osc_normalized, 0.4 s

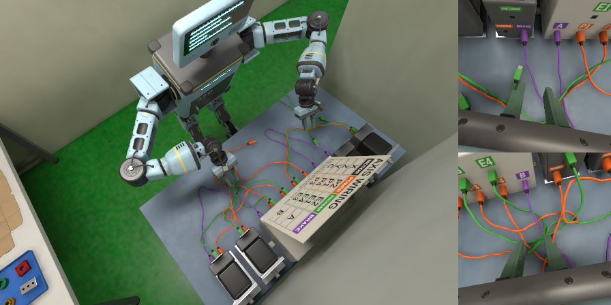R 490 -208 134, 57 0 -82, 0 -100 0, 31. L 527 246 133, 48 -13 -87, -27 -96 0, 31. Base. Camera 807 -408 1198, -37 23 -90, 65 76 -7

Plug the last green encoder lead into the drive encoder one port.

[0.000, 0.000, 0.000, 0.000, 0.000, 0.000, 0.44, 0.000, 0.000, 0.000, 0.000, 0.000, 0.000, 0.44, -0.005, 0.207, 0.000]
